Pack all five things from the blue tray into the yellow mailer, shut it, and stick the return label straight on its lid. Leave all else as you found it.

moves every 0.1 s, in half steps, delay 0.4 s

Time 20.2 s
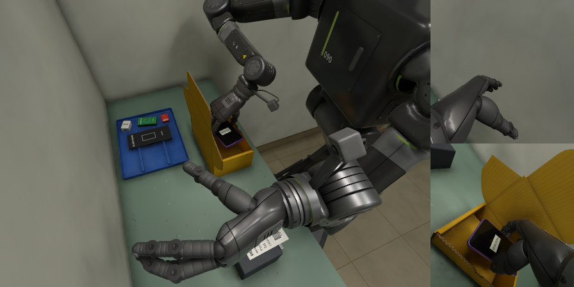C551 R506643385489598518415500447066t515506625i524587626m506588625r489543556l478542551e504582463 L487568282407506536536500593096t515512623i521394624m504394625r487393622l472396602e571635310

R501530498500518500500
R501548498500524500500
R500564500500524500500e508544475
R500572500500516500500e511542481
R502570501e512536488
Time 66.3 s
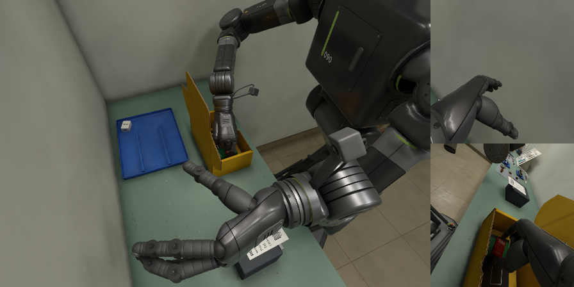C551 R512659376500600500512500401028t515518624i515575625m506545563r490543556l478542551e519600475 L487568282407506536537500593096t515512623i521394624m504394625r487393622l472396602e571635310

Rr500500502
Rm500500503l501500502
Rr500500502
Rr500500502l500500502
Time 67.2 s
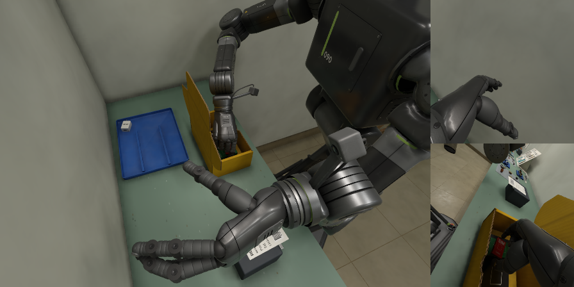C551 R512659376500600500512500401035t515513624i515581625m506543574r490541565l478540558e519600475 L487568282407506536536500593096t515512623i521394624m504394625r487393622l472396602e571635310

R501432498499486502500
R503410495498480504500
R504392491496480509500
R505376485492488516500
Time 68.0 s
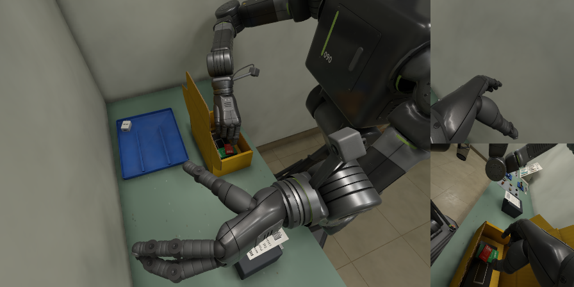C551 R512638374495600497524499403035t515513624i515581625m506543574r490540566l479539560e514592475 L487568282407506536536500593096t515512623i521394624m504394625r487393622l472396602e571635310

R453376496490528526500
R436388500491534524500
R415408506490542522500
R398434514488548516500
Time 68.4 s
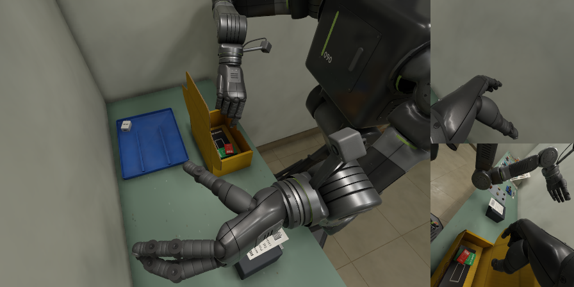C551 R508609371476597490518495402035t515513624i515581625m506543574r490540566l479539560e509579475 L487568282407506536537500593096t515512623i521394624m504394625r487393622l472396602e571635310

R385466518486552511500
R376496523487554505500
R377526526487554498500
R381550527487552494500e504532495
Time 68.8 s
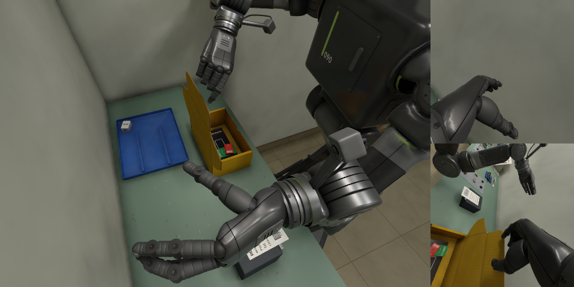C551 R492591372461592493492489401035t515513624i515581625m506543574r490540566l479539560e507571474 L487568282407506536536500593096t515512623i521394624m504394625r487393622l472396602e571635310

R387570528489548490500e504536495
R392582531490548489500e504538491
R399590531489546486500
R405594532489544486500
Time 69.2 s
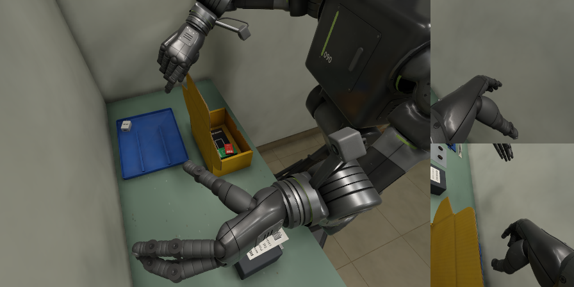C551 R471592376459591498462481409035t515513624i515581625m506543574r490540566l479539560e507573474 L487568282407506536536500593096t515512623i521394624m504394625r487393622l472396602e571635310

R408600536490542484500
R413602538493542483500
R416602542491542482500
R419602544491542482500
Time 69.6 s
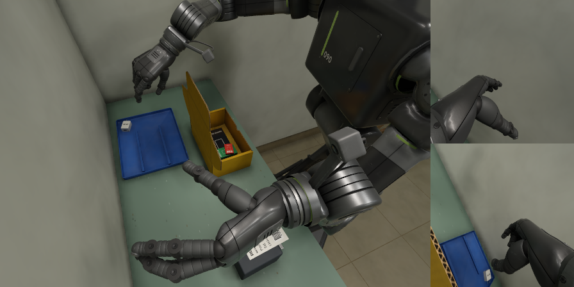C551 R451608382467594503434480427035t515513624i515581625m506543574r490540566l479539560e508580472 L487568282407506536536500593096t515512623i521394624m504394625r487393622l472396602e571635310

R420602551491544482500
R425600555493544483500e492524452
R429598561493544483500e489518448
R432590563493542483500
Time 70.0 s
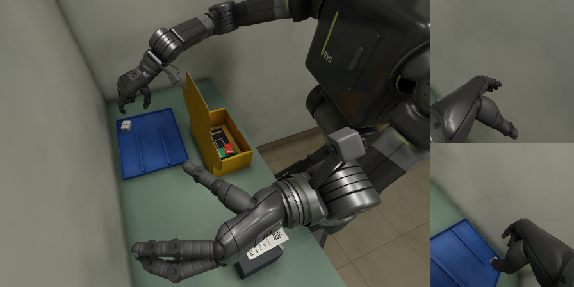C551 R432630391482598505413486453035t515513624i515581625m506543574r490540566l479539560e508590465 L486568282407506536536500593096t515512623i521394624m504394625r487393622l472396602e571635310

R444576557492536485500
R460552543494526490500
R478530527497516496500
R491512514
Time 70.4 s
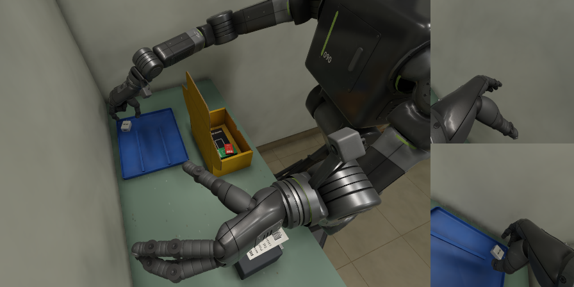C551 R419646401493600503403494478035t515513624i515581625m506543574r490540566l479539560e507593458 L487568282407506536536500593096t515512623i521394624m504394625r487393622l472396602e571635310

hold
R502498501500500500500
R503498499
hold
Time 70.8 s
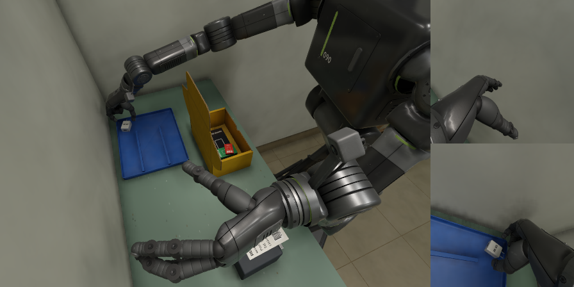C551 R412656409500600500400500494035t515513624i515581625m506543574r490540566l479539560e505594448 L487568282407506536536500593096t515512623i521394624m504394625r487393622l472396602e571635310

hold
hold
hold
R503496499
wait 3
R502502501500504500500t500505500i500495500
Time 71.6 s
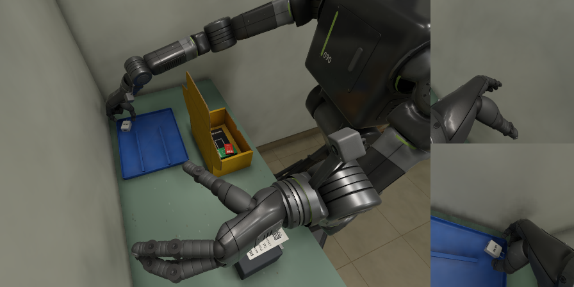C551 R412656409500600500400500494035t515513624i515581625m506543574r490540566l479539560e505594448 L487568282407506536536500593096t515512623i521394624m504394625r487393622l472396602e571635310

R502510501500506500500
R503518499500508500500i500495500
R503522499500508500500t500504500i500496500
R503526499i501496500
R502526501t501507499i501492499m500500498r500500498l500501498
R502522501t500501500i500499500m499500500r499500500l500501500
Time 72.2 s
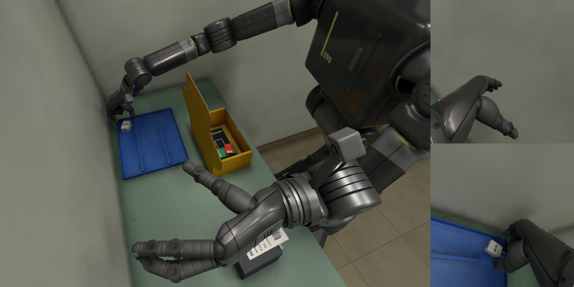C551 R412658409500600500400500497029t515516625i515577625m506543574r490540566l479539560e505594447 L487568282407506536536500593096t515512623i521394624m504394625r487393622l472396602e571635310

R502518501m500500501r500500501
Rt500498500m500500501r500500501l500500501
R502502501
hold
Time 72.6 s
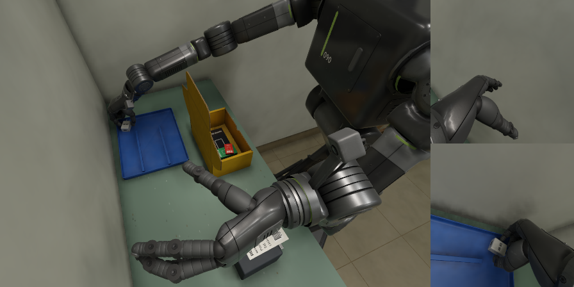C551 R412663409501600500400501500021t515521624i516571625m506543573r490540565l479539559e505596444 L487568282407506536536500593096t515512623i521394624m504394625r487393622l472396602e571635310

hold
Rt500505500i500495500
hold
Ri500495500
Rt500504500i500495500
Rt500503500i500494500
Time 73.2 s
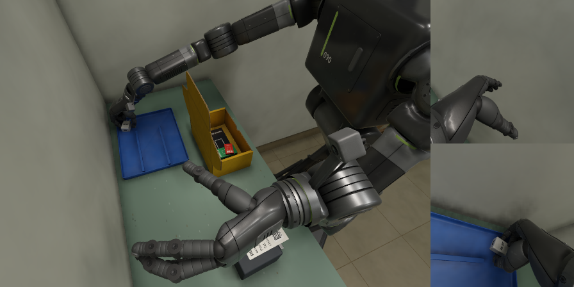C551 R412665409501600500400501500022t515521624i515572625m506543574r490540566l478540559e505597443 L487568282407506536536500593096t515512623i521394624m504394625r487393622l472396602e571635310

Rt500499500i500498500
Rt500504499i501495498m500500499r500500499
Rt500509498i501491497m500500497r500500497l500500498
Rt501513497i501489497l501500497
Rm500500497r500500497
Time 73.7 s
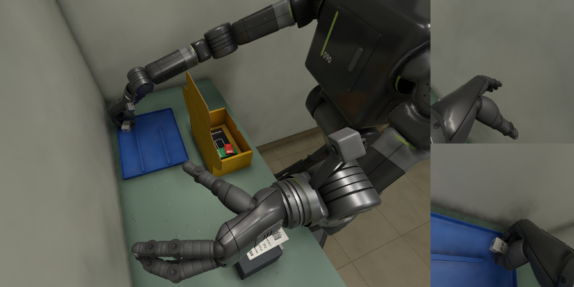C551 R412665409501600500400501500015t515525624i515567626m506543574r490540566l478540559e505597442 L487568282407506536536500593096t515512623i521394624m504394625r487393622l472396602e571635310

Ri501489497m500500497r500500497l501501498
Rm500500497r500500497l501500498
Rm500500497r500500497l500500498
Ri502489497m500500497r500500497l500500498
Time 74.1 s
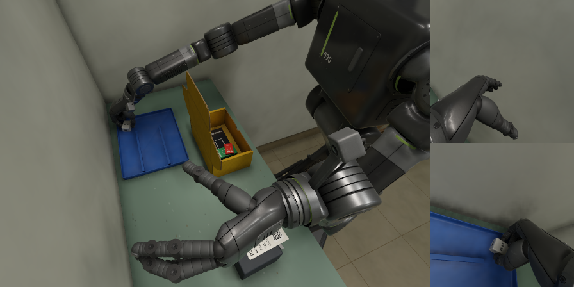C551 R412665409501600500400501500015t515525624i515566625m506543572r490540564l478540558e505597442 L487568282407506536536500593096t515512623i521394624m504394625r487393622l472396602e571635310

hold
Rm500500497r500501497l500501498
R502492501
R502482501
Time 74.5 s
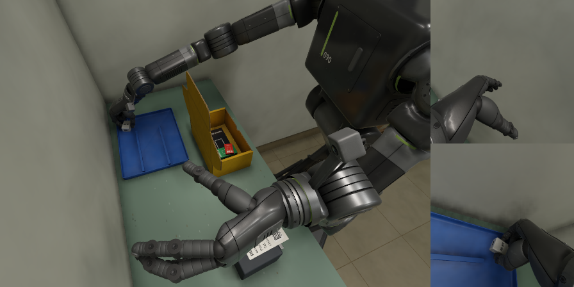C551 R412665409501600500400501500014t515526624i515566625m506544568r490540561l479540555e505597443 L487568282407506536536500593096t515512623i521394624m504394625r487393622l472396602e571635310

R503464499499500502500m500501498r500501499l500501498
R506446496501498503500
R515426483503494508500
R527412466505490513500m500501499r499501499e502482552
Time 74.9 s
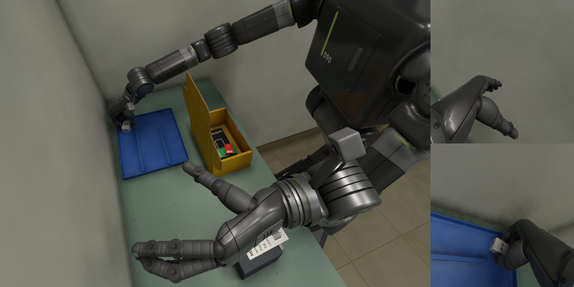C551 R412665409501600500400501500014t515526624i515566625m507544565r490541557l478541553e505597443 L487568282407506536536500593096t515512623i521394624m504394625r487393622l472396602e571635310

R547404452505486518500
R561400447504484520500
R573396449502484519500
R581394456501486516500
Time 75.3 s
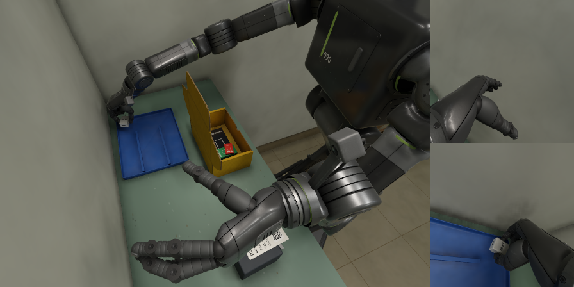C551 R413654407497600501400497497015t515526624i515566625m506545563r490541557l478542551e505594451 L486568282407506536537500593096t515512623i521394624m504394625r487393622l472396602e571635310

R586394468499488511500
R589394476497490505500e504470542
R594394485495492502500e503466539
R596398490494492499500e503466535
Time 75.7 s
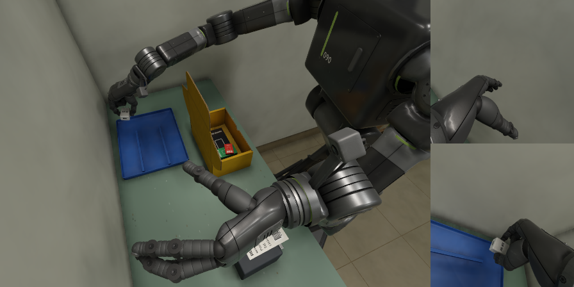C551 R423637398485599503402486488015t515526624i515566625m506545562r490542556l478542551e507593459 L487568282407506537537500593096t515512623i521394624m504394625r487393622l472396602e571635310

R598402494494492495500e502468528
R601404497494494493500e500464524
R606410500494492488500
R610416501495492487500
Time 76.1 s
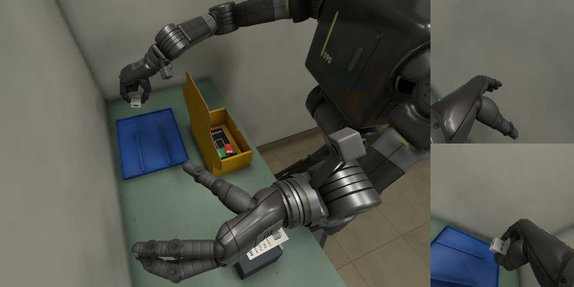C551 R441615393479598500404479482015t515526624i515566625m506545562r490542556l478542551e509587469 L487568282407506536537500593096t515512623i521394624m504394625r487393622l472396602e571635310

R615428501497488483500
R620444500500486482500
R621474493502484481500
R618506490505484480500e495482497
